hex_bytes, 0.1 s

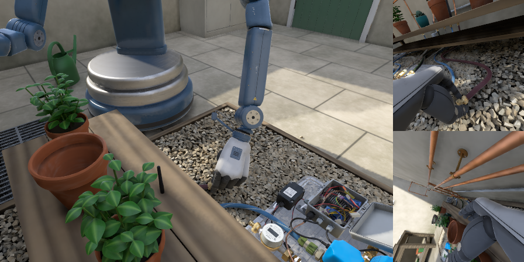R -538 223 523, 99 -1 -12, -11 42 -90, 136, tips 21 -16 175, 30 148 177, 6 149 178, -18 150 173, -40 147 146. L 52 695 618, -29 95 6, 22 0 98, 8, tips 25 -45 177, 22 -85 178, 9 -64 89, -14 -60 80, -31 -60 72. Camera 775, -1 59 81, 100 2 0

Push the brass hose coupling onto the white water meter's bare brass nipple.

7FF8007F77FF8008000008008008008008008008008008008008008008008008008027FE801800800801FFF7E9801800800800800800800800800800800800800800
